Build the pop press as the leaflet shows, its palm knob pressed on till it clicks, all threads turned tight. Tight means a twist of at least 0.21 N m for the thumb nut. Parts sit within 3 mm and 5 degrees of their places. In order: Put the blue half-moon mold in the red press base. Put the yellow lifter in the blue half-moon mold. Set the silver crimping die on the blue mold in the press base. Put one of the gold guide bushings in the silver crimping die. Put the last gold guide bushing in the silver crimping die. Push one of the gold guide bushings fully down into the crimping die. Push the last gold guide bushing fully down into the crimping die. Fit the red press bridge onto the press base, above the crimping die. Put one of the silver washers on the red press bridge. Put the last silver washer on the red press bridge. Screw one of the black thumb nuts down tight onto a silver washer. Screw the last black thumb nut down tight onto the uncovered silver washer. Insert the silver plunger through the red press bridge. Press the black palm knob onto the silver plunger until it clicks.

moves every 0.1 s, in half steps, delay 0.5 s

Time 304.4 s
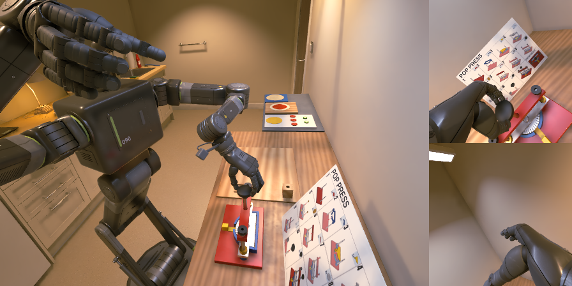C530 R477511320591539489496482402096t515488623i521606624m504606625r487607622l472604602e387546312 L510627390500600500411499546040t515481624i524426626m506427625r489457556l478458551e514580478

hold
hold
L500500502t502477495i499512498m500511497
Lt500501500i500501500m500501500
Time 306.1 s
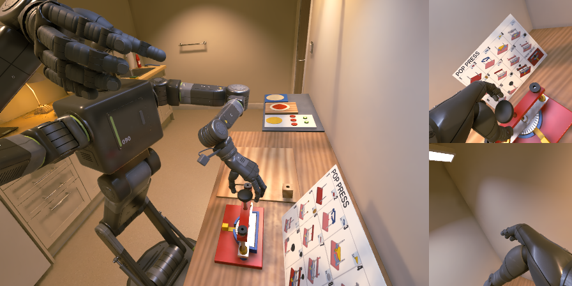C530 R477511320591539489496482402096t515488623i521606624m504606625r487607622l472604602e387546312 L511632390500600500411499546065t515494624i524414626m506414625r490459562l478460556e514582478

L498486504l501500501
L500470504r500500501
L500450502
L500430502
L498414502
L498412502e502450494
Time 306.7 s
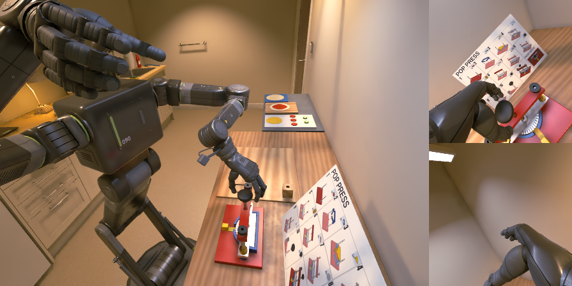C530 R477511320591539489496482402096t515488623i521606624m504606625r487607622l472604602e387546312 L511632390500600500411499546064t515493624i524414626m506413625r490460565l478461559e514582478

L498416502
L500438504
L500466504
hold
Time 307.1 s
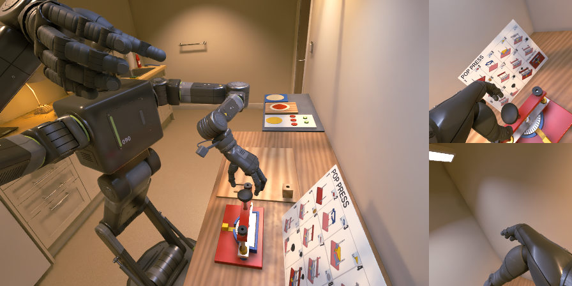C530 R477511320591539489496482402096t515488623i521606624m504606625r487607622l472604602e387546312 L511625390500600500411500546064t515493624i524414626m506413625r490459566l479461559e515578477

hold
hold
hold
hold
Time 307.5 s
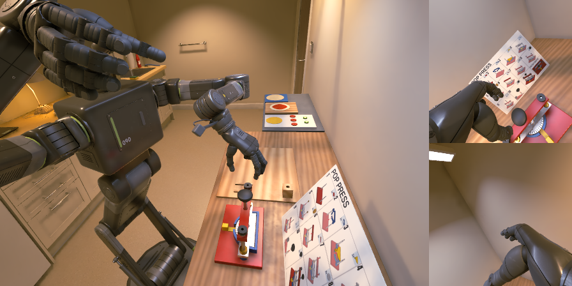C530 R477511320591539489496482402096t515488623i521606624m504606625r487607622l472604602e387547312 L511608390500600500411500546064t515493624i524414626m506413625r490459566l479461559e515569477

hold
hold
hold
hold
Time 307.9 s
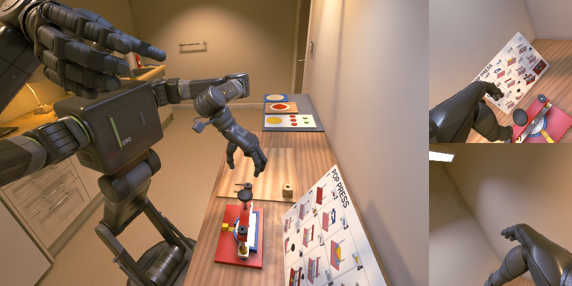C530 R478511320591539489496482402096t515488623i521606624m504606625r487607622l472604602e387547312 L511607390500600500411499546064t515493624i524414626m506413625r490459566l479461559e515569477

hold
hold
hold
hold
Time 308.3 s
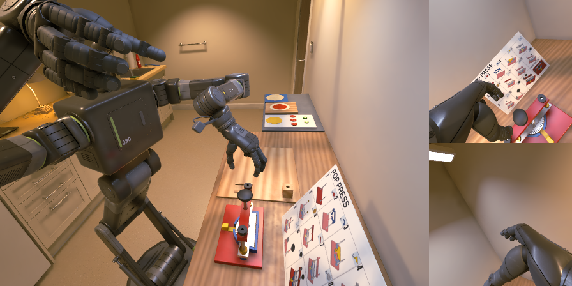C530 R477511320591539489496482402096t515488623i521606624m504606625r487607622l472604602e387547312 L511607390500600500411500546064t515493624i524414626m506413625r490459566l479461559e515569477

hold
hold
hold
hold
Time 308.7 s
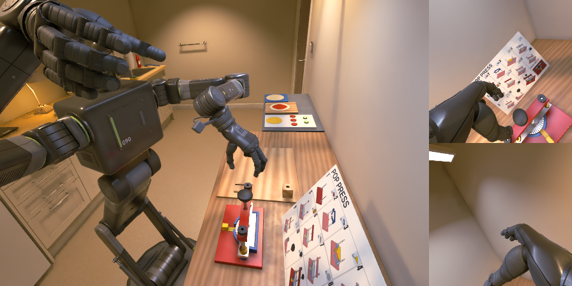C530 R477511320591539489496482402096t515488623i521606624m504606625r487607622l472604602e387547312 L511607390500600500411500546064t515493624i524414626m506413625r490459566l479461559e515569477

done
